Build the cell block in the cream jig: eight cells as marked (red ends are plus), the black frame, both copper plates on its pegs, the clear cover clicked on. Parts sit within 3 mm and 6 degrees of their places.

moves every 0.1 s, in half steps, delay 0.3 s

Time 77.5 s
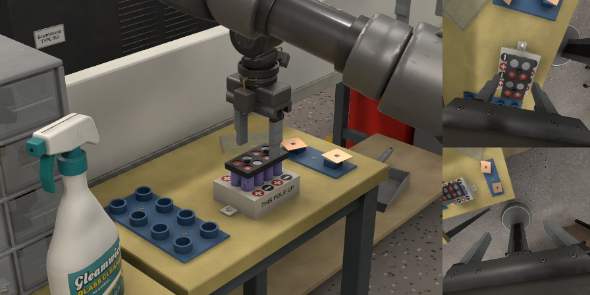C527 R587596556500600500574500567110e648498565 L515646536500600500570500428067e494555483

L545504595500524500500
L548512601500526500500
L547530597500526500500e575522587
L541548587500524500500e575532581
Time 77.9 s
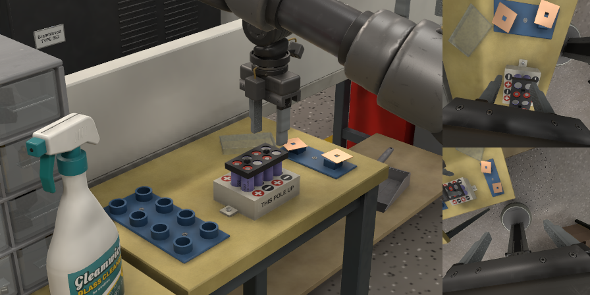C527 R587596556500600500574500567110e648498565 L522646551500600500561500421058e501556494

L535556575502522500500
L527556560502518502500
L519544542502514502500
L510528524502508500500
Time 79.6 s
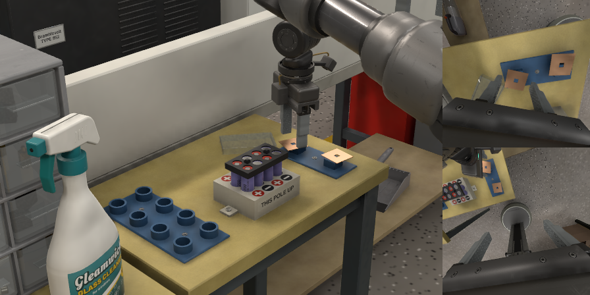C527 R587596556500600500574500567110e648498565 L535663577500600500537500407058e525569521

L500502500
L500502500500500500482
L500500500
hold
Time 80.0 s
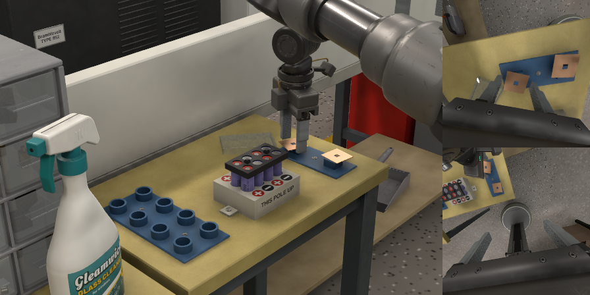C527 R587596556500600500574500567110e648498565 L535666577500600500537500407058e525571521

hold
L500498500
L500486498
L498470496500500500496
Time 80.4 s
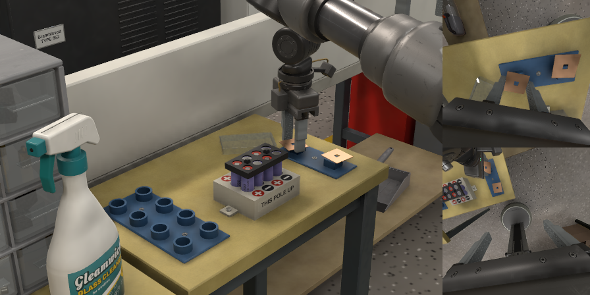C527 R587596556500600500574500567110e648498565 L535666577500600500537500407043e525571521

L492444486500496500500
L486426470500494500500
L473426448500490498500
L463438427498484498500e441448437
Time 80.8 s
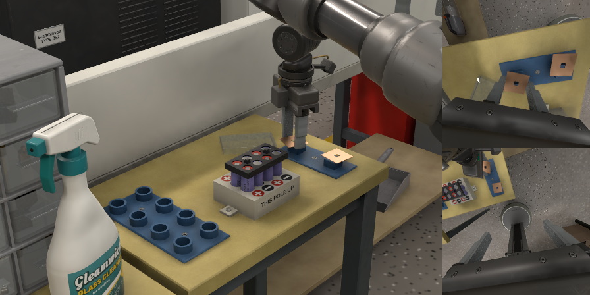C527 R587596556500600500574500567110e648498565 L535663577500600500537500407043e525569521

L453462411498480500500e431462425
L449484403498478500500e427478417
L448498401500476498500
L449502403500476500500
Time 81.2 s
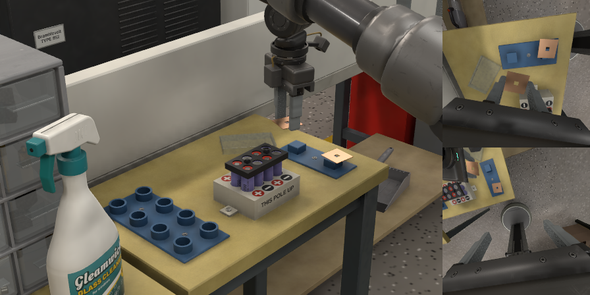C527 R587596556500600500574500567110e648498565 L530648567500600500544500410043e515558511

L453502409498476500500
L459500419498478500500
L469500436498482500500
L477500452500486500500
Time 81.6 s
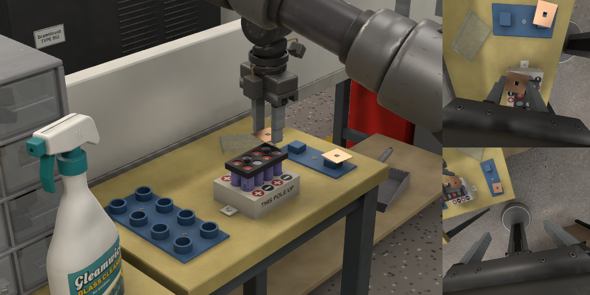C527 R587596556500600500574500567110e648498565 L519647547500600501559501419043e500555493

L486500470500492500500
L490500484498496500500
L496500494498498500500e500494496
Le502494500
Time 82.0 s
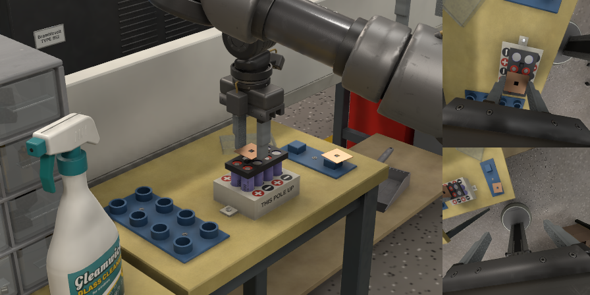C527 R587596556500600500574500567110e648498565 L512647533500600500569500428043e492556480

hold
hold
L500500500
hold
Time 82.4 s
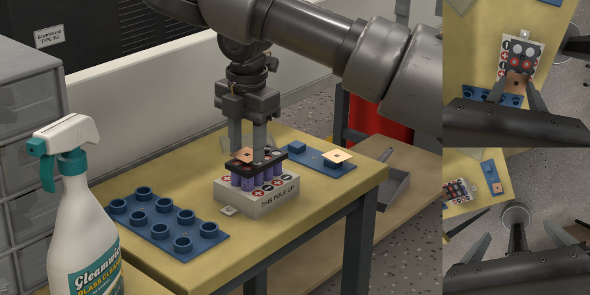C527 R587596556500600500574500567110e648498565 L510647531500600500571500429043e491555477

L500502500
L500502500
L500504500
L500506500
L500508498
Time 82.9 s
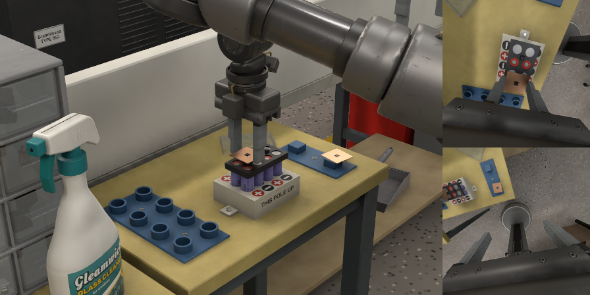C527 R587596556500600500574500567110e648498565 L510647531500600500571500429043e491555478

L500510498
L500508500
L500506500
hold
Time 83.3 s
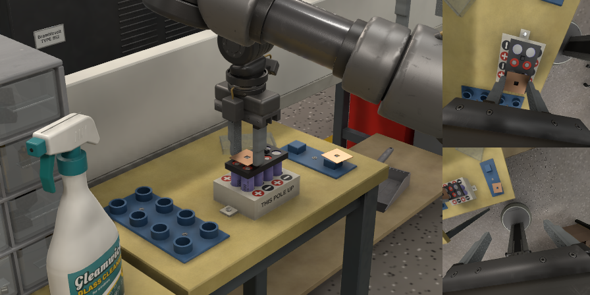C527 R587596556500600500574500567110e648498565 L510648531500600500571500429043e491556478

hold
L500500500
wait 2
R506500506500506500500 L500500500502500500510
R512500516500512500500e510508524 L502500500502500500508
R522500532500522500500e521518548 L502496500
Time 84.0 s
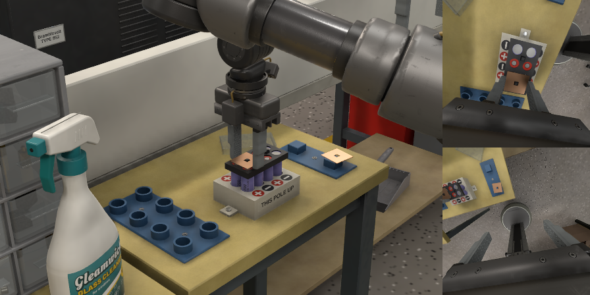C527 R587596556500600500574500567110e648498565 L510650531500600500571500429043e491557478

R533500548500532500500e531526566 L500492502
R543500561500538500500e543532573 L500488502
R547500567500540500500e547536573 L502486502
R543500559500540500500e543534559 L506486504
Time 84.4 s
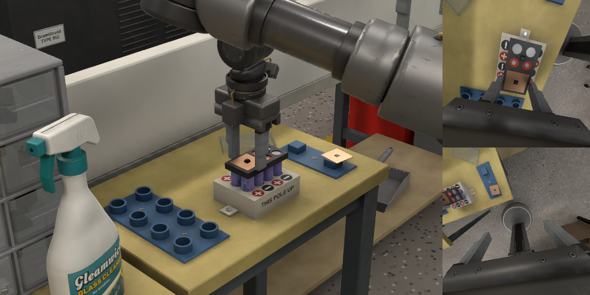C527 R589596559500600500580500560110e651500570 L510650530500600501571500429051e490557477

R535500547500538500500 L512490508500502500507
R525500534500530498500 L528496518
R516500524500524498500 L544498531500504500500
R508500512 L563500547498506500500
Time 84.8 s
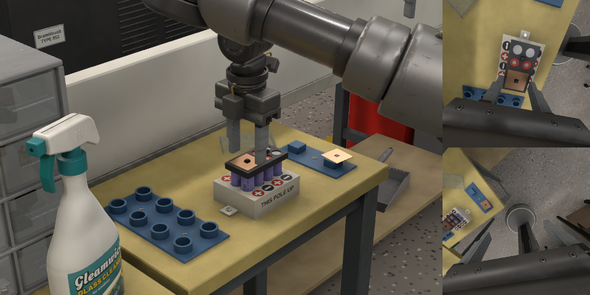C527 R598596572500600500594500535110e660507584 L511647531500600500571500429051e491556477

R504500506502504500500 L579500559498508500500e545494575
R502500502 L589502567500508500500e555496583
L591506569502508500500e559504581
L589520565500508500500e561518581
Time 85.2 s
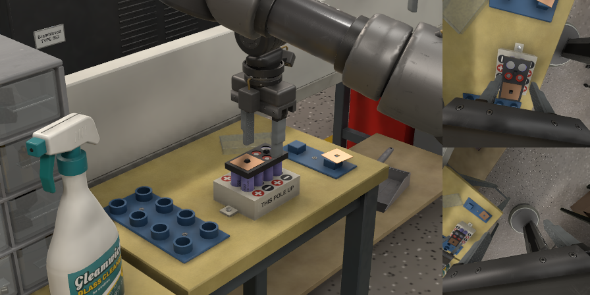C527 R602596577500600499598500518110e665509587 L519646537500600500569500427058e495555486

L585536563500508500500e563528579
L577548559500508500500
L565552549502506500500
L553546537502504500500
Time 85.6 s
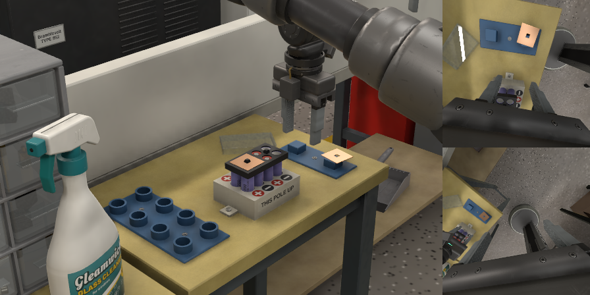C527 R603596578500600500598500518110e665509587 L538648551500600500564500423058e508556503

L538536527502504500500
L520520516
L508508506
hold
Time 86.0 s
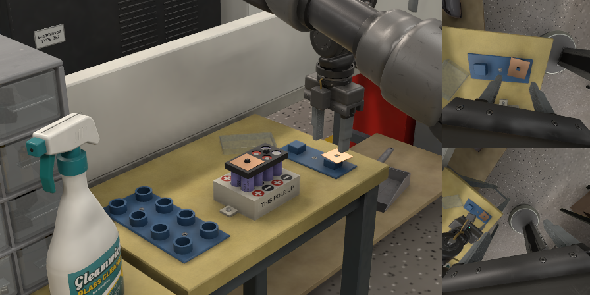C527 R603596578500600500598500518110e665509587 L553658562500600500561500420058e520564516

L500502500
hold
hold
hold
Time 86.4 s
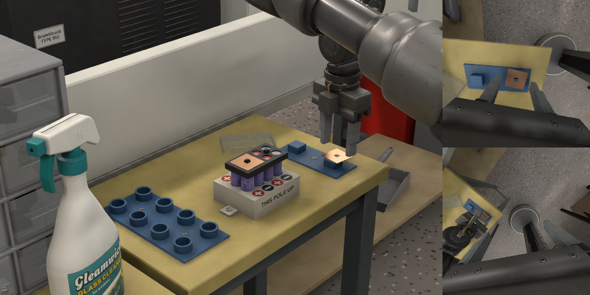C527 R602596578500600500598500518110e665509587 L556661564500600500560500420058e523567519

L500502498
L498508496
L498516498
L500520500
L502516500
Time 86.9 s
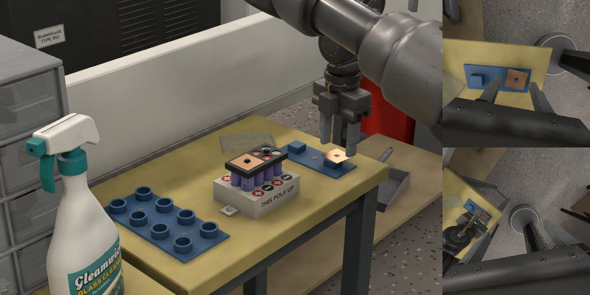C527 R602596578500600500598500518110e665509587 L556661564500600500560501420058e523567519

L500510500
hold
hold
L500500500500500498481
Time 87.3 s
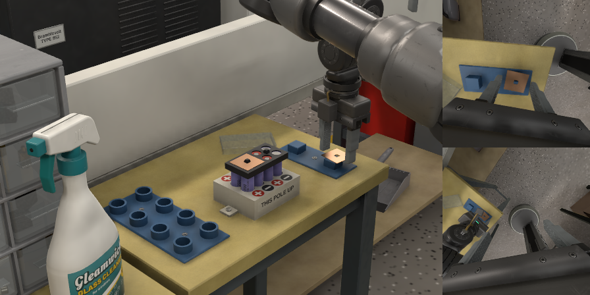C527 R602596578500600500598500518110e665509587 L555665564500600500560500420058e522570519

hold
hold
hold
L502496498
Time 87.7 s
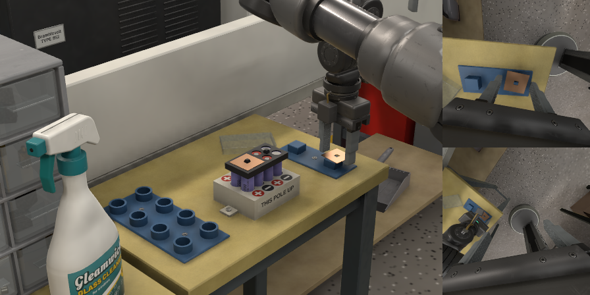C527 R602596578500600500598500518110e665509587 L555666564500600500560500420057e522570519

L500486498
L496470498
L486446490
L474426480498498500500e482440472
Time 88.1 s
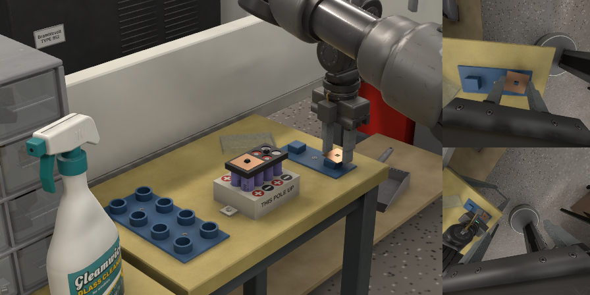C527 R602596578500600500598500518110e665509587 L556665564501600500560500420043e522570519

L453424467498494500500
L433436455500492500500
L417464443500492500500
L409486439498490500500
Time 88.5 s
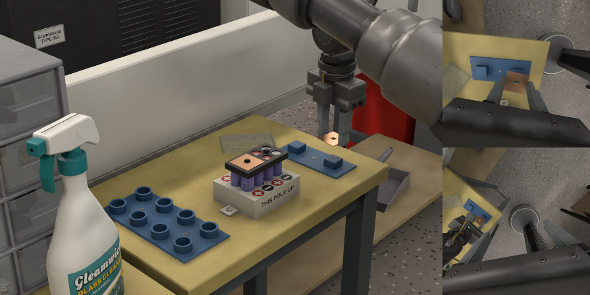C527 R602596578500600500598500518110e665509587 L551653561500600500560500420043e519562516

L411498441498490500500
L419500447500490500500e451494435
L435502455500490500500
L451500465500492500500
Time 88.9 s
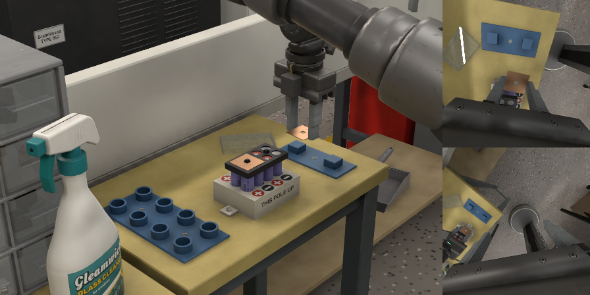C527 R602596578500600500598500518110e665509587 L534646550500600500566500425043e507556502

L466500477
L478500486500498502500
L490500494
hold
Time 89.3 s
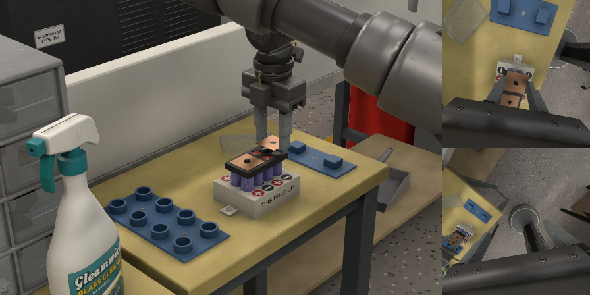C527 R602596578500600500598500518110e665509587 L521647541501600500570500429043e498556490

hold
hold
hold
L500500498
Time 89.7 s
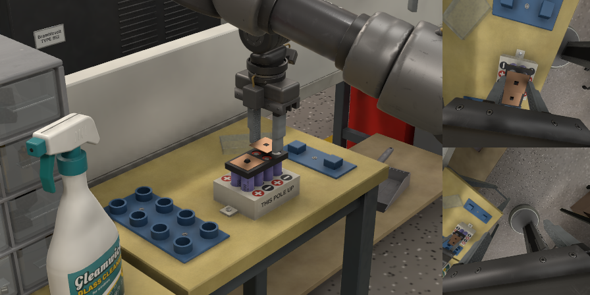C527 R602596578500600500598500518110e665509587 L519647540500600500571500429043e496556488

L500502498
L500504498
L500506498
L500508500
L500508500
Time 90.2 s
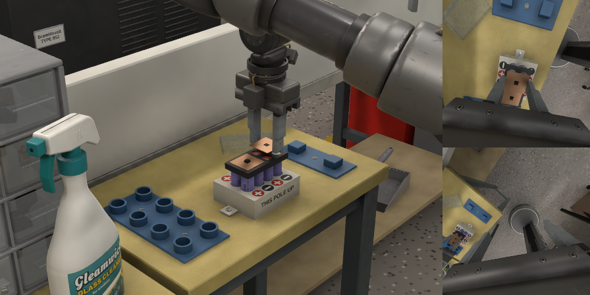C527 R602596578500600500598500518110e665509587 L519647540500600500571500429043e496556487

L500508500
L502508500
L502506500
hold
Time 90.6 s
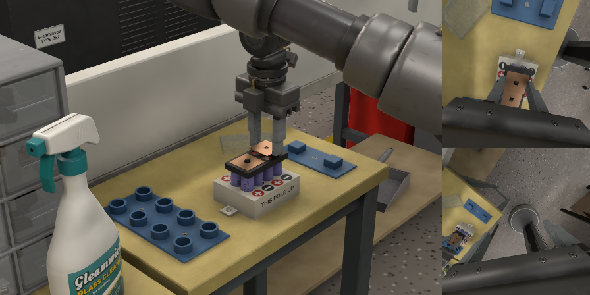C527 R602596578500600500598500518110e665509587 L519648540500600500571500429043e496557488

L500502498
hold
hold
hold
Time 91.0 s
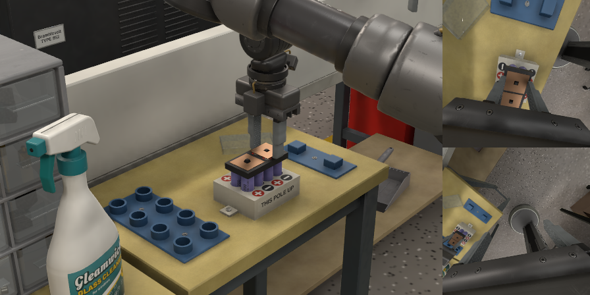C527 R602596578500600500598500518110e665509587 L519649540500600500571500429043e496558488

L500498500500500500510
L500498500500500500508
hold
L500500500
hold
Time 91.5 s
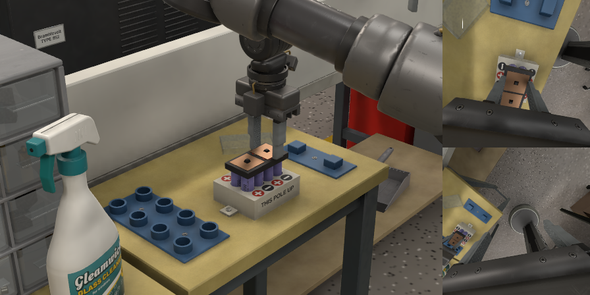C527 R602596578500600500598500518110e665509587 L519650539500600500571500429043e496558488

hold
L500498500
L500496500
L500490500
L500486500
L502486500
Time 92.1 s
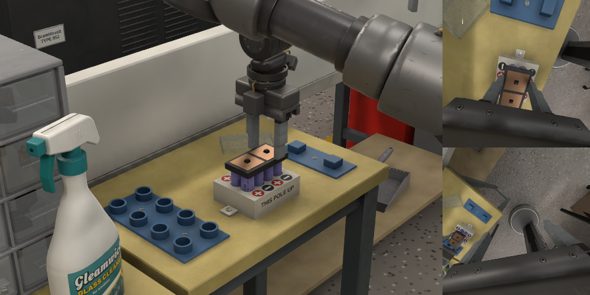C527 R602596578500600500598500518110e665509587 L519649540500600500571500429051e496558488

L502488500
L498492508500502500524
L494496524500508500500
L493500546500518500500
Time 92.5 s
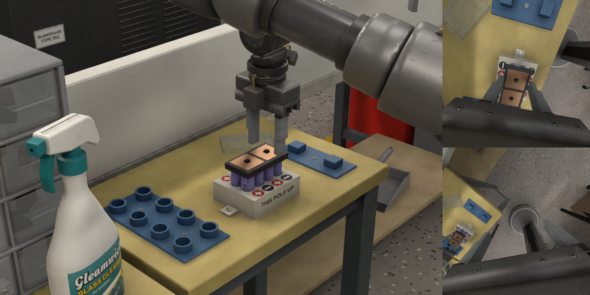C527 R602596578500600500598500518110e665509587 L519647540500600500571500429051e496556487

L491502568500526500500
L487500588500534500500e549498567
L484500602500538500500e565500581
L484506610500540500500
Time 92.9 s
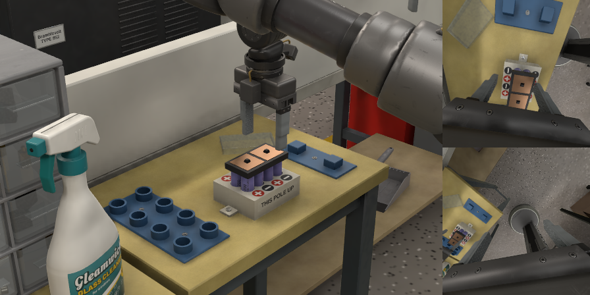C527 R602596577500600500598500518110e665509587 L518646546500600500564500423075e498556491

L484520608500540500500
L486538598502540500500
L485554584502538502500
L487558564502532502500
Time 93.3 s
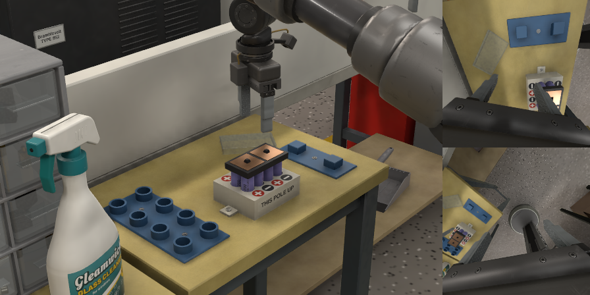C527 R602596578500600500598500518110e665509587 L515647568501600499541499409075e511557506

L493552548502524502500
L494536530502516502500e544560531
L498520514e522534516
hold
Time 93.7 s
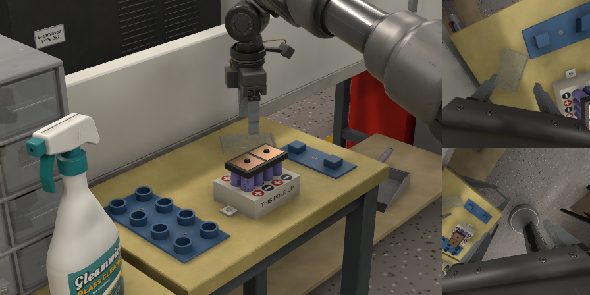C527 R602596578500600500598500518110e665509587 L513658584501600499517499401075e528569523

L498502500500500500500
hold
hold
hold
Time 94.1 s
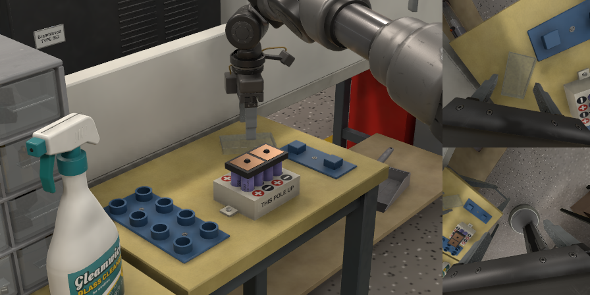C527 R602596578500600500598500518110e665509587 L512661587500600500512500401075e535577527

L502500498
L502502496
L500508494
L500516494
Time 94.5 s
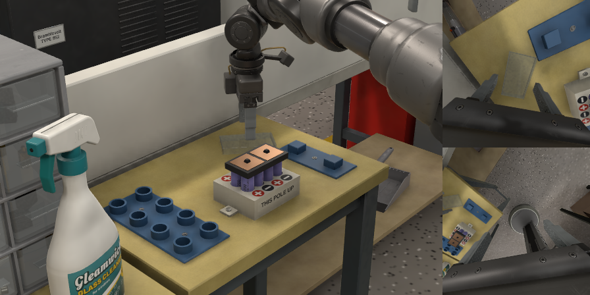C527 R602596578500600500598500518110e665509587 L512661587500600500511500401075e535578527

L500528498
L500536500
L500532500
L500522500
